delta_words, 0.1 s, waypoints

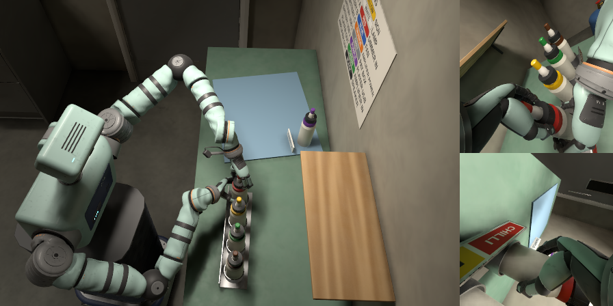R 39 1210 632, 84 53 -7, 8 0 100, 55, tips 14 6 104, 18 74 105, 3 73 105. L 40 1130 634, 0 100 0, -64 0 77, 41, tips 16 -12 105, 19 -66 106, 5 -65 106. Base. Camera 1306, 0 83 55, 100 0 0

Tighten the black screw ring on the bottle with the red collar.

R right 0 tipaway 0 open 7t500494500i500505500m500505500 L right 0 tipaway 0 open 7t499505500i500495500m500495500 B499499500
